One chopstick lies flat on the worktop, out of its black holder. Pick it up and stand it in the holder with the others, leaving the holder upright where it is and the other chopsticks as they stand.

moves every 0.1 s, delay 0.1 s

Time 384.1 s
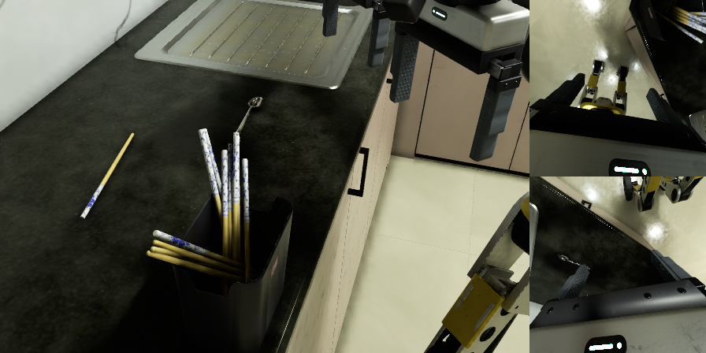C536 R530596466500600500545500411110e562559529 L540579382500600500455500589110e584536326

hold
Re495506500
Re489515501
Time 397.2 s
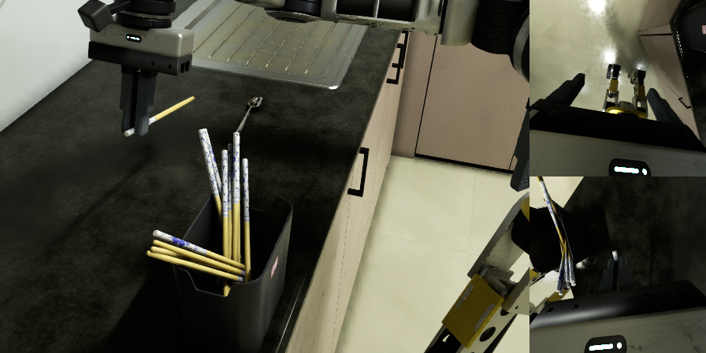C536 R460596412485594469403492525006e510577479 L559579344500600500455500589110e611545299

R522453479490496505500
R523455477489496506500
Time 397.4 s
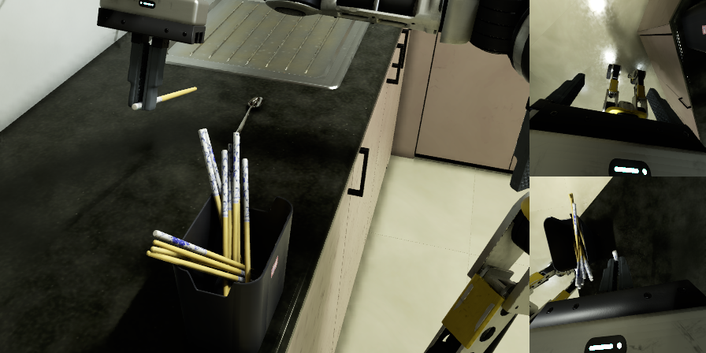C536 R465585408482591462403490523006e510574478 L559579344500600500455500589110e611545299

R525456476489496506500
R527457474489496506500
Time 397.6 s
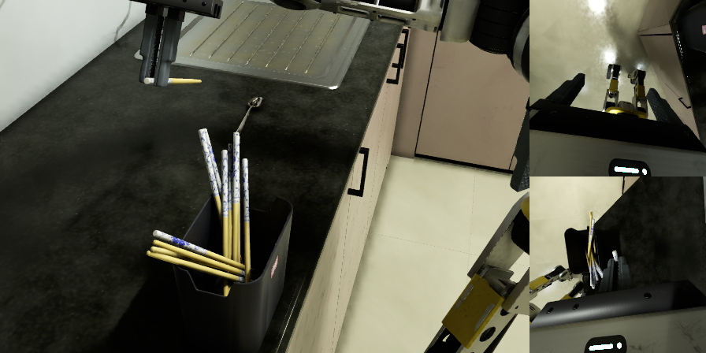C536 R470575403479586454403487521006e510572477 L559579344500600500455500589110e611545299

R530460472488495506500
R531463470488495507500
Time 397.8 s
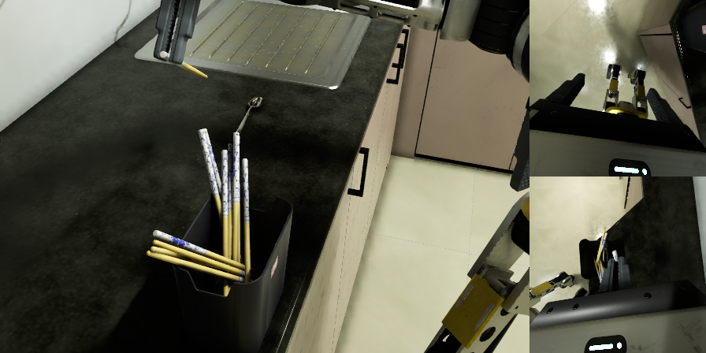C536 R476566397476581446403484519006e510569476 L559579344500600500455500589110e611545299

R533466469487495507500
R535469467486495507500
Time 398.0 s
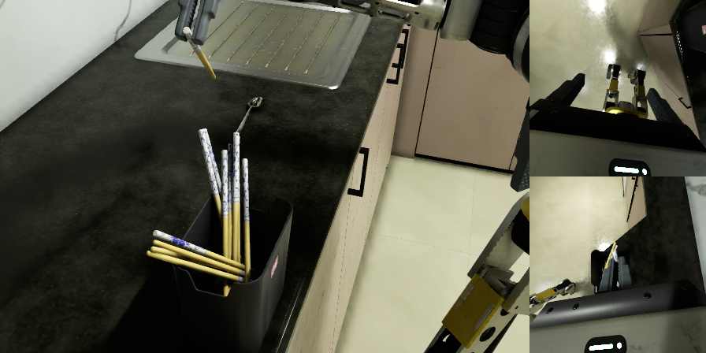C536 R483558390474574438403481517006e509568474 L559579344500600500455500589110e611545299

R537473466486494508500
R538478464485494508500
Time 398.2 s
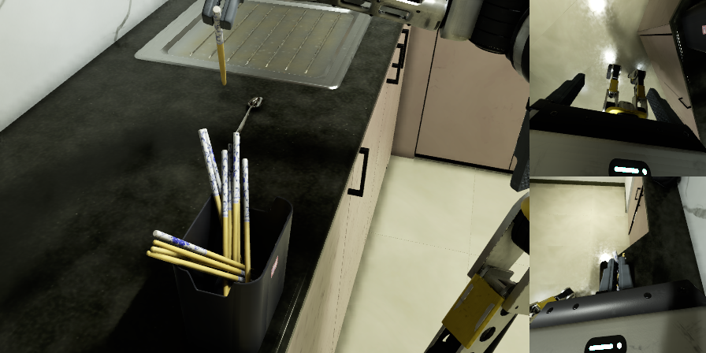C536 R491552383473566430404477516006e509567471 L559579344500600500455500589110e611545299

R537486464484494508500
R536494465484494508500
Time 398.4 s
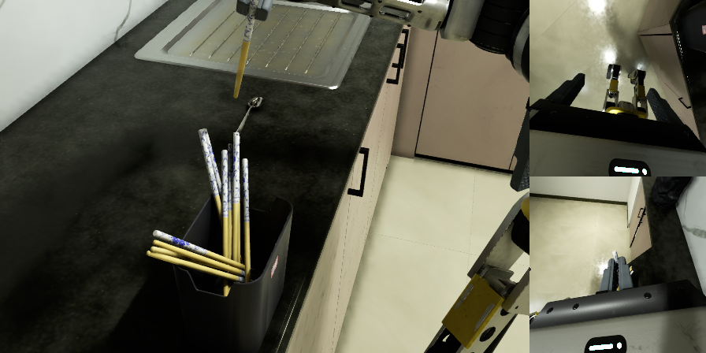C536 R499547375472556422405473514006e509568469 L559579344500600500455500589110e611545299

R533502467484494509500
R530511469484494509500
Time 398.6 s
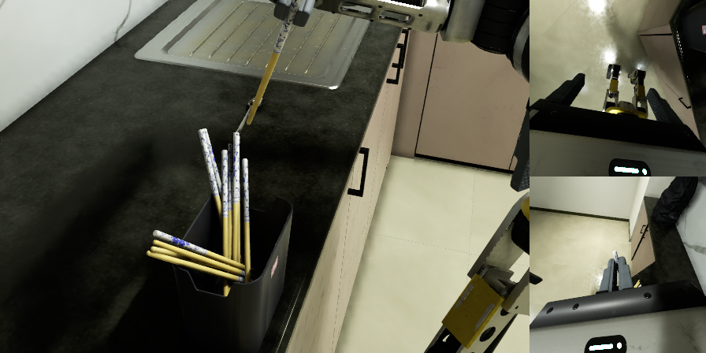C536 R507546368473544415406468514006e508571466 L559579344500600500455500589110e611545299

R525521472484494509500
R521527476485494508500
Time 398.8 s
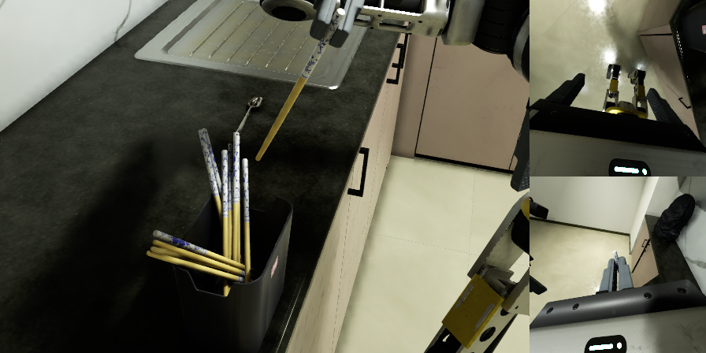C536 R513549361474532409408463514006e507578465 L559579344500600500455500589110e611545299

R515527484488494507500
R508523490491496505500
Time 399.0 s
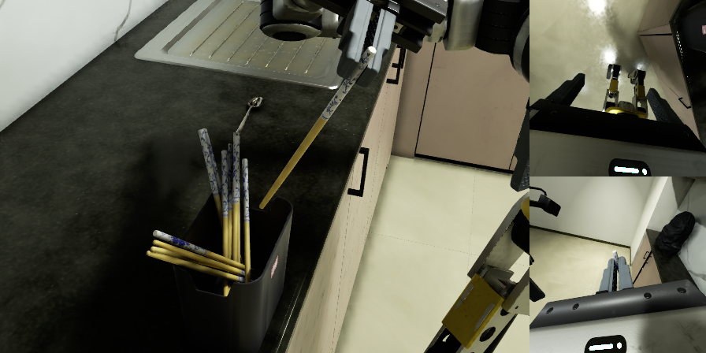C536 R517556356476521405410459514006e508586465 L559579344500600500455500589110e611545299

R503514496495498503500
hold
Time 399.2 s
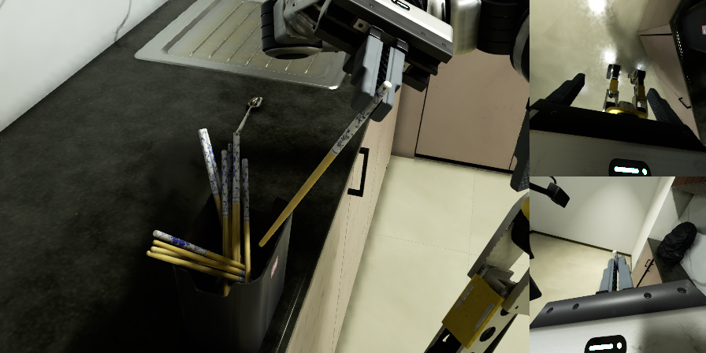C536 R518560354478514403411457514006e508591465 L559579344500600500455500589110e611545299

R500500500
hold
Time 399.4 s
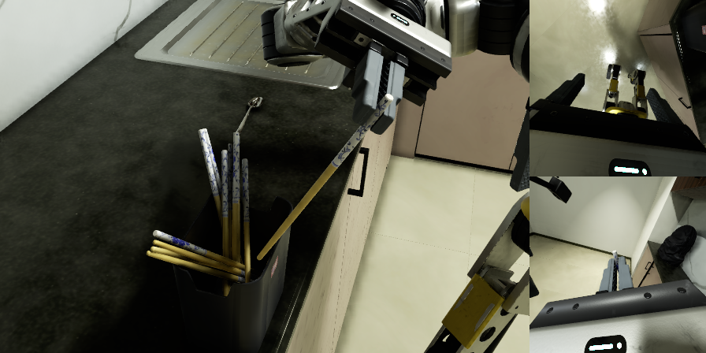C536 R518560354478513403411457514006e508591465 L559579344500600500455500589110e611545299

R499502500
R495511502
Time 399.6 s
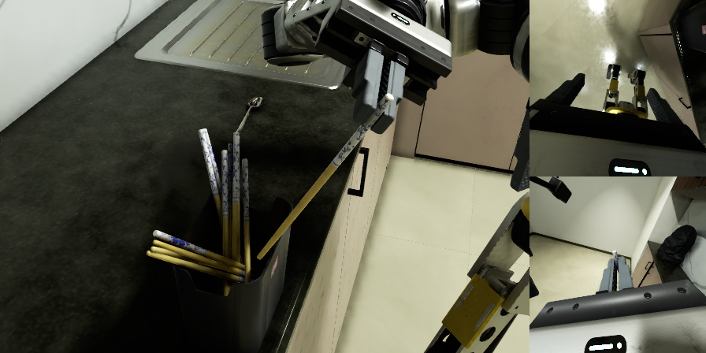C536 R518560354478514403411457514006e508591465 L559579344500600500455500589110e611545299

R491521505
R487528508
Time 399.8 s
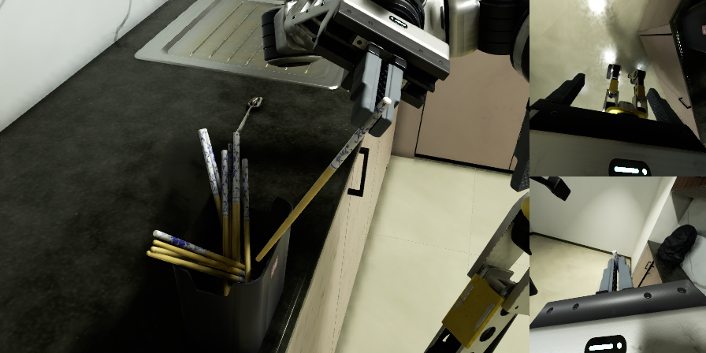C536 R517564355478514403411457514006e509594468 L559579344500600500455500589110e611545299

R485533509
R484537509
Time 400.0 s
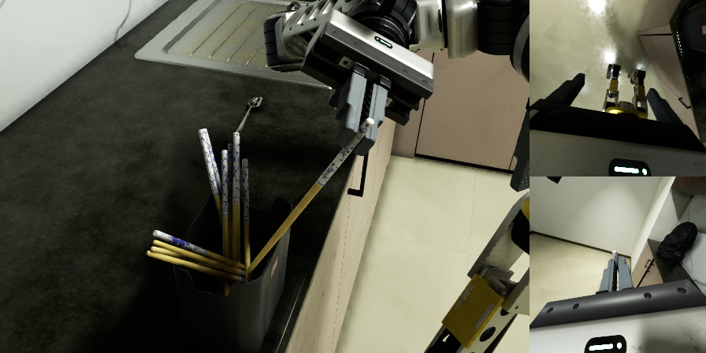C536 R514570357478514403411457514006e511598473 L559579344500600500455500589110e611545299

R483538509
R483537509
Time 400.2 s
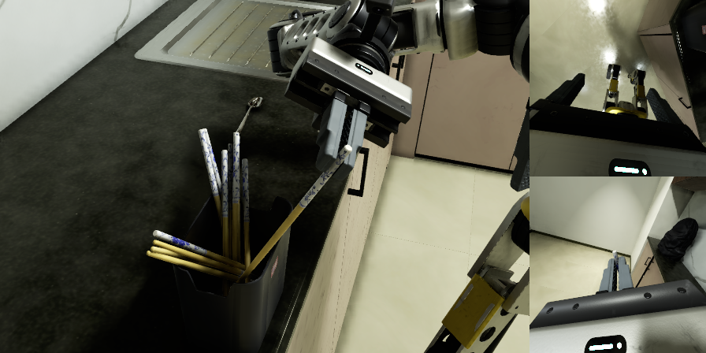C536 R510578359478514403411457514006e513603478 L559579344500600500455500589110e611545299

R485536509
R487531508e508507517
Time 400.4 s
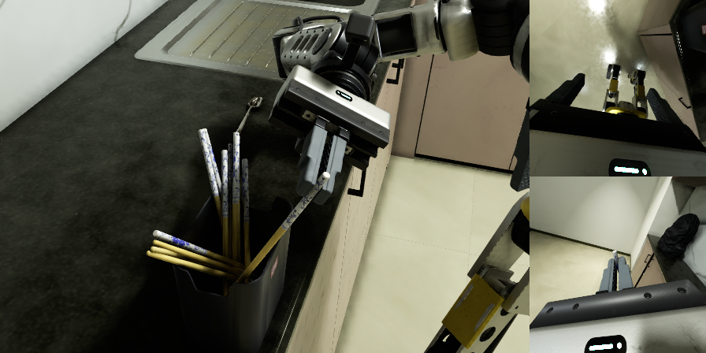C536 R507586361478514403411457514006e515606482 L559579344500600500455500589110e611545299

R488526506
R491520505
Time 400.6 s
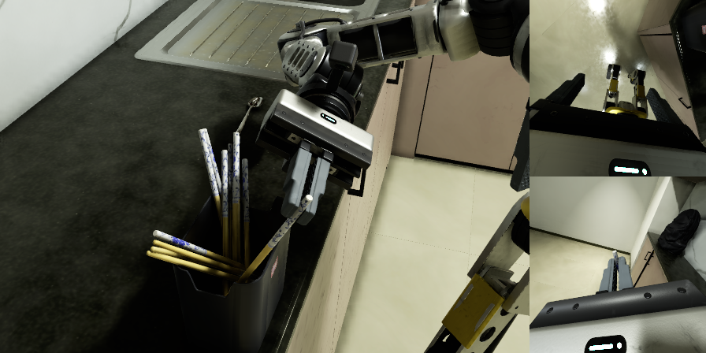C536 R504593363478514403411457514006e517607485 L559579344500600500455500589110e611545299

R494514504
R496509502
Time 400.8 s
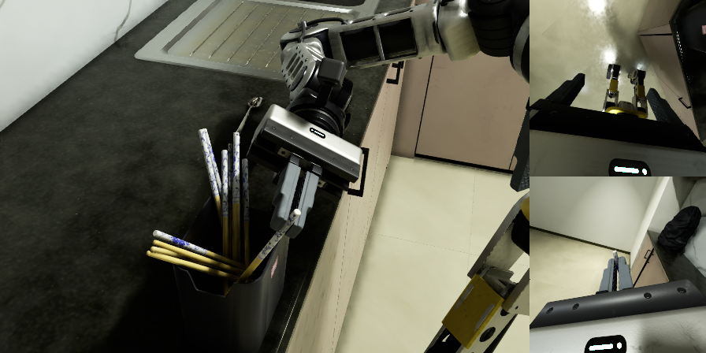C536 R502597364478514403411457514006e518608487 L559579344500600500455500589110e611545299

R497507501
hold
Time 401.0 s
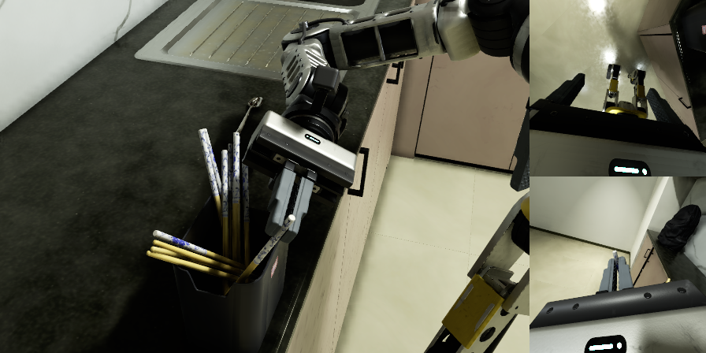C536 R501598364478514403411457514006e518608487 L559579344500600500455500589110e611545299

hold
hold
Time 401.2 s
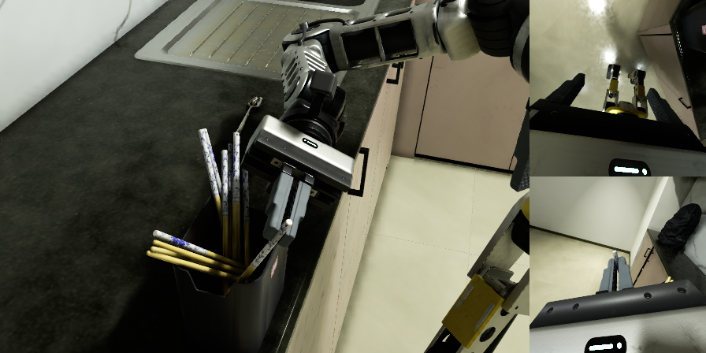C536 R501599364478514403411457514006e518608487 L559579344500600500455500589110e611545299

R500500500500500500540
R500500500500500500540
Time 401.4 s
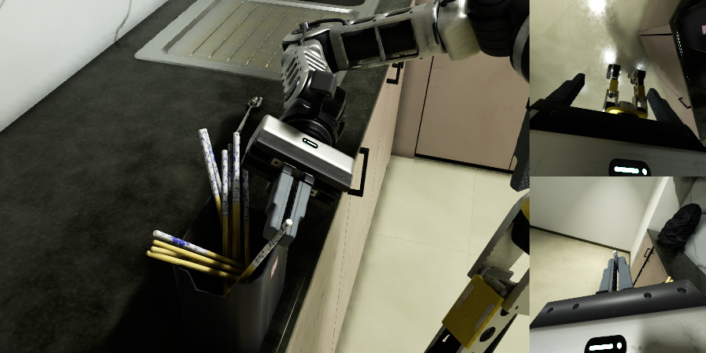C536 R501599364478514403411457514011e518608487 L559579344500600500455500589110e611545299

R500500500500500500530
hold
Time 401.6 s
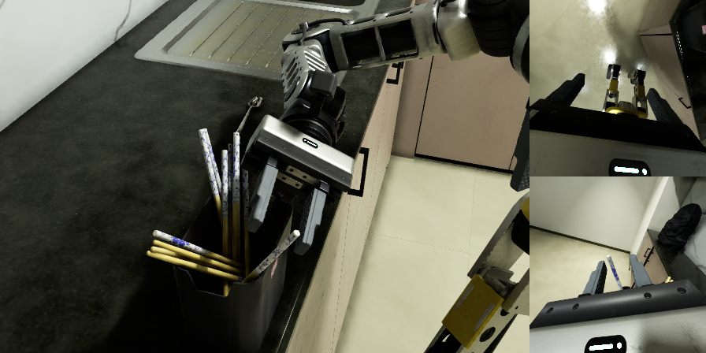C536 R501599364478514403411457514046e518608487 L559579344500600500455500589110e611545299

hold
hold
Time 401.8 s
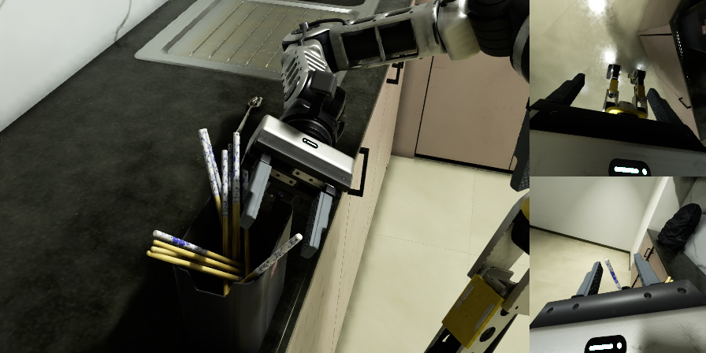C536 R501599364478514403411457514057e518608487 L559579344500600500455500589110e611545299

R501498504
R503494512
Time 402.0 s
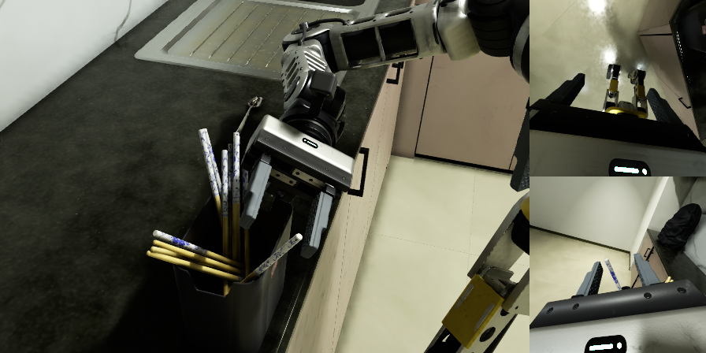C536 R501599364478514403411457514057e518608488 L559579344500600500455500589110e611545299

R505484520
R506469526
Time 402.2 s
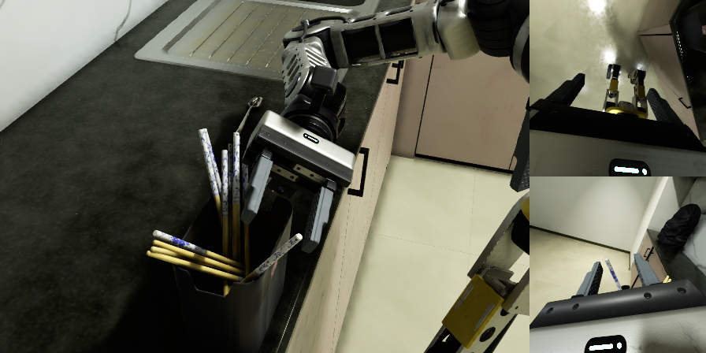C536 R502597367478514403411457514057e519605492 L559579344500600500455500589110e611545299

R506457525
R504452519e499467515
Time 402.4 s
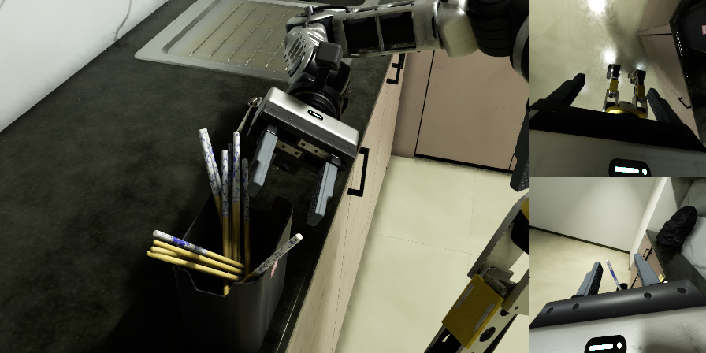C536 R503589373478514403411457514057e520599497 L559579344500600500455500589110e611545299

R502453512e497471507
R501461507e497479502
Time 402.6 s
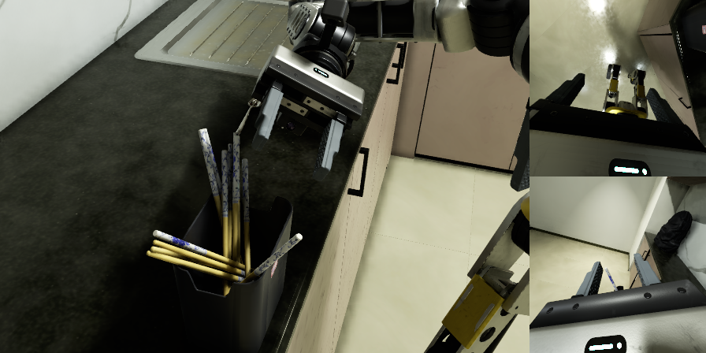C536 R504579377478514403411457514057e519592499 L559579344500600500455500589110e611545299

R500474504
R500488502
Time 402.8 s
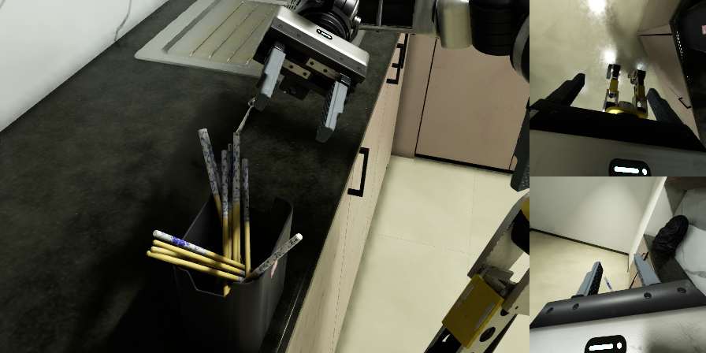C536 R504571378478514403411457514057e519589499 L559579344500600500455500589110e611545299

hold
hold
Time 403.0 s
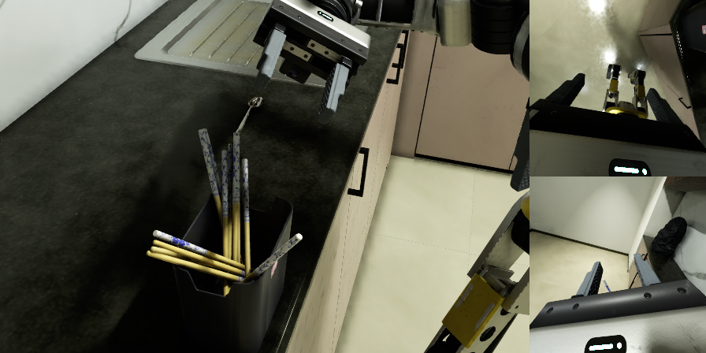C536 R505569379478514403411457514057e519589499 L559579344500600500455500589110e611545299

hold
hold
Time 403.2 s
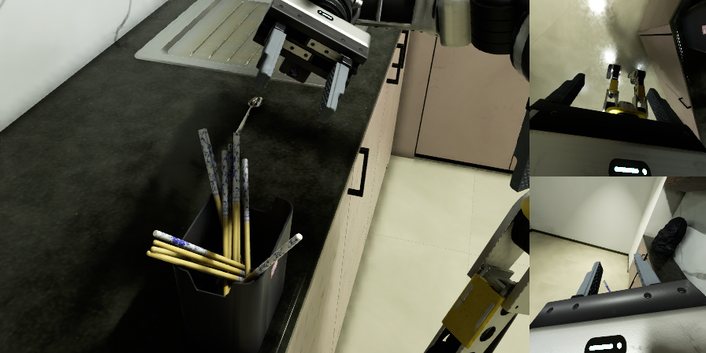C536 R504569379478514403411457514057e519589499 L559579344500600500455500589110e611545299

hold
hold
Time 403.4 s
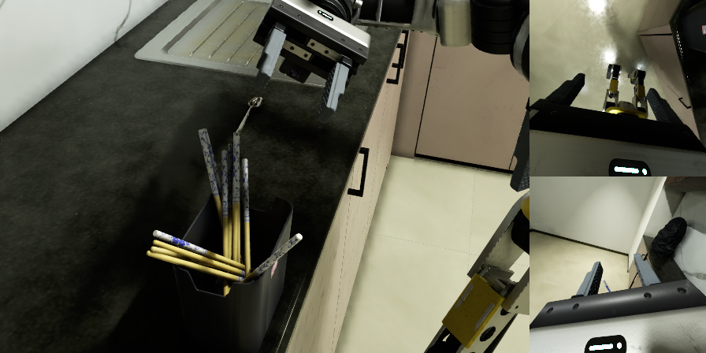C536 R504569379478514403411457514057e519589499 L559579344500600500455500589110e611545299

hold
hold
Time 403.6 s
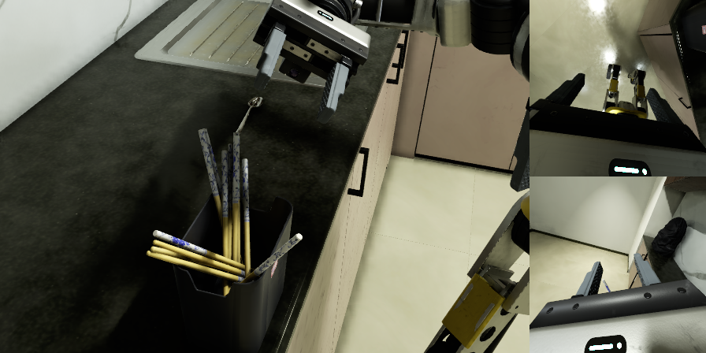C536 R504569379478514403411457514057e519589499 L559579344500600500455500589110e611545299

hold
hold
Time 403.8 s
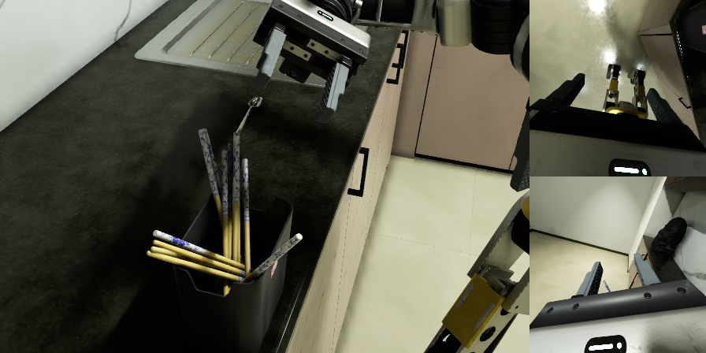C536 R504569379478514403411457514057e519589499 L559579344500600500455500589110e611545299

done
